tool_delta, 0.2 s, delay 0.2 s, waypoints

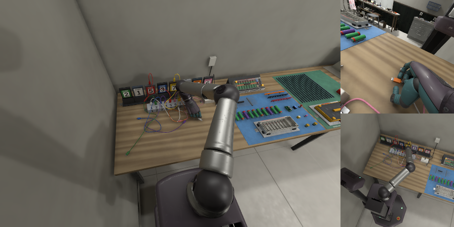R 192 760 580, 33 94 10, 34 -1 -94, 13, tips 17 27 106, 17 66 107, 7 43 74, -10 40 66, -21 39 59. Base. Camera 760, 0 79 61, 100 0 0

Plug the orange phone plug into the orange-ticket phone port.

R498496500501500501501t500499500i499498501m500500499r500500500l500500499 B500500500
